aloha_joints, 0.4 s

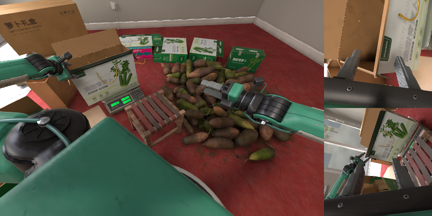R joints 92 27 -104 110 -127 -3 96, 509 147 510, 7 98 -16, 46 -18 -87, 50. L joints 77 129 -96 110 -127 29 -16, 284 819 420, 57 53 -63, -16 -68 -72, 61. Torso joints 52. Camera 108 45 841, 50 40 -77, 62 -78 0
[1.342, 2.244, -1.684, 1.918, -2.220, 0.502, -0.281, 0.55, 1.610, 0.466, -1.807, 1.926, -2.223, -0.061, 1.679, 0.45, 0.052]

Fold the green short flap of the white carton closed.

[1.276, 2.386, -1.582, 2.066, -2.135, 0.549, -0.311, 0.55, 1.609, 0.466, -1.807, 1.926, -2.223, -0.061, 1.678, 0.45, 0.052]
